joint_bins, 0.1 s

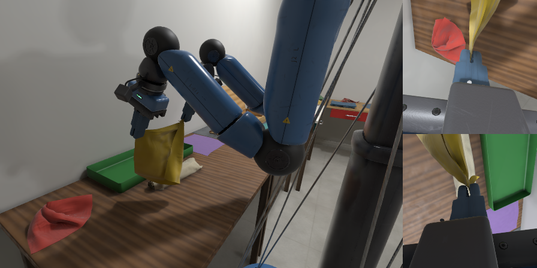R joints -48 11 118 -18 -112 -52, 414 63 279, 39 0 -92, 92 0 39, 3. L joints 13 -6 138 5 -110 -100, 413 276 280, 39 0 -92, -92 0 -39, 2. Torso joints 777. Base. Camera -1 626 456, 50 -80 -32, -84 -54 4

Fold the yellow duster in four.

126 127 131 127 127 129 9 128 126 131 128 128 128 7 128 128 128 128
